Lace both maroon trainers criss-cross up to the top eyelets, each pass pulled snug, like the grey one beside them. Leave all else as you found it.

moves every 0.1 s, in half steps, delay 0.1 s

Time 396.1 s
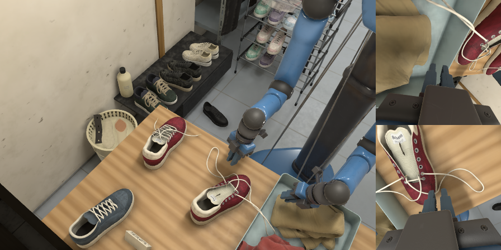C554 R545773400477596482433497574013e599746473 L593782371456585530421448533013e674752407

R510512457518422520500
R512512458521420520500
R512512458521422520500
R509512459520422521500
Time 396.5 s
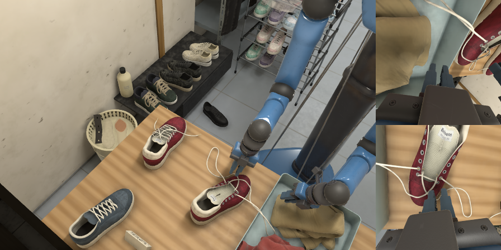C554 R547776392473595482406479529013e599745469 L593782370456585530421448533013e674752407

R509512459522422522500 L500500500
R509512459522424522500
R508510463519432519500
R509508470517442515500
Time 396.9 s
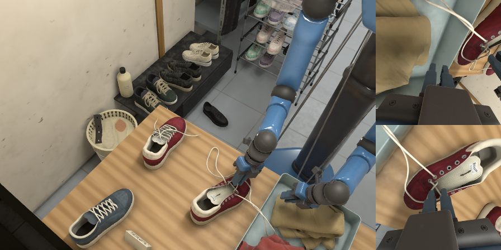C554 R549779382469593480412464469013e599744465 L593782371456585530421448533013e674752407

R506504478512458512500
R503504488506474509500
R501502494504488505500
hold
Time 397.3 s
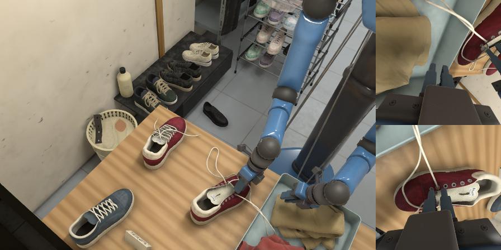C554 R550781377467592479431461438013e600743462 L593782370456585530421448533013e674752407

hold
hold
R486504503500502500497
R473508507500506500500
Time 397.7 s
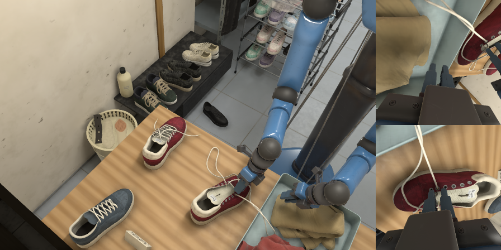C554 R550781377467592479433461437013e600743462 L593782371456585530421448533013e674752407

R463510508502508501500
R459512506502508501500
R471516501
R489520495499502502500
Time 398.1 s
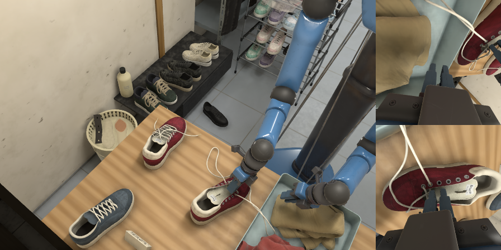C554 R543783378466592482430462440010e597741460 L593782371456585530421448533013e674752407

R504518500
R512512507
R514508511
R513508510
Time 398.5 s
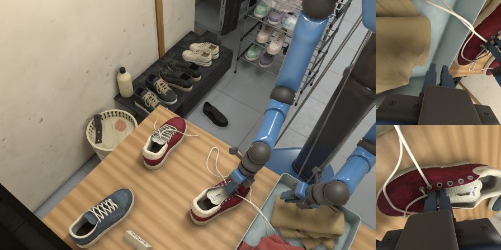C554 R543787379465592481429461441010e598742462 L593782371456585530421448533013e674752407

R506510506
R500510500
R499508497
R499504497
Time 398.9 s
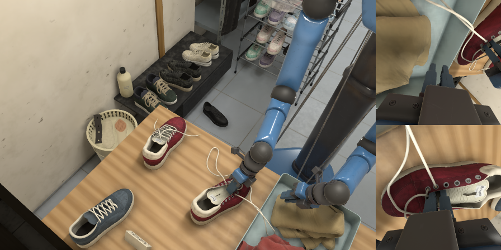C554 R544789380465592481429461441010e598743463 L593782371456585530421448533013e674752407

R499504497
hold
hold
R501502498500500500490
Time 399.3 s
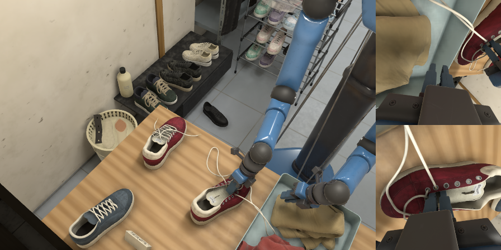C554 R544789380465592482429461441010e598743463 L593782371456585530421448533013e674752407

hold
hold
hold
hold
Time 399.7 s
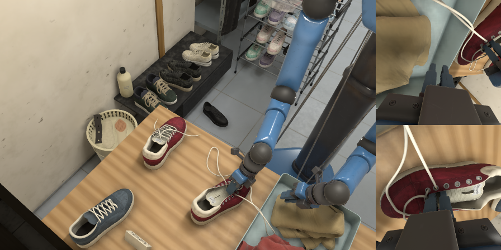C554 R544789380465592482429461441010e598743462 L593782371456585530421448533013e674752407

hold
hold
hold
hold
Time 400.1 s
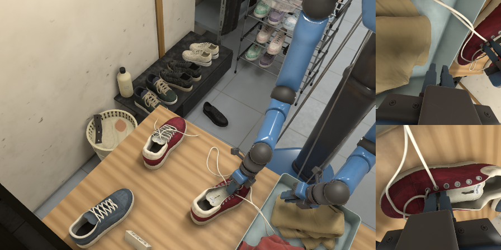C554 R544789380465592482429461441004e598743462 L593782371456585530421448533013e674752407

hold
hold
hold
hold
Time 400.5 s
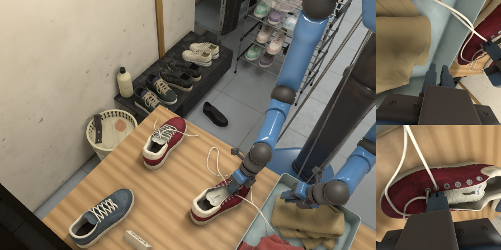C554 R544789379465592482429461441002e598743462 L593782371456585530421448533013e674752407

R496502500
R493504500
R492506502
R491506504502502501500
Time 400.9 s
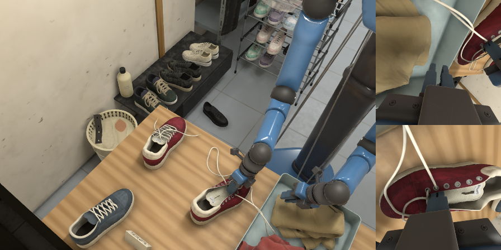C554 R544790379465592481429461441002e598742462 L593782371456585530421448533013e674752407

R492502505511506509500
R495496504520510517500
R500492504524512519500
R500492507524514519500
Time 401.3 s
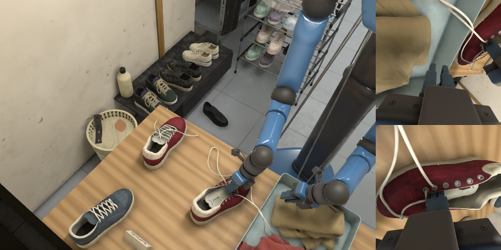C554 R542790380459591490429461441002e598741459 L593782371456585530421448533013e674752407

R499492506524514519500
R499492506524512519500
R499492506523512521500
R499490506521510520500
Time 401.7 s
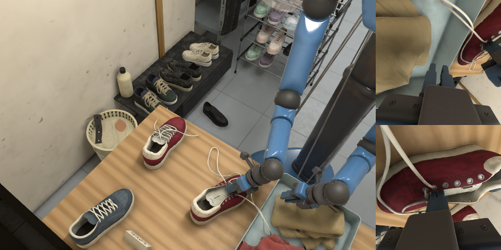C554 R542788382446583511429462441002e599737451 L593782370456585530421448533013e674752407

R494484506517498515500
R486480508511484509500
R480478514505486503500
R476476520
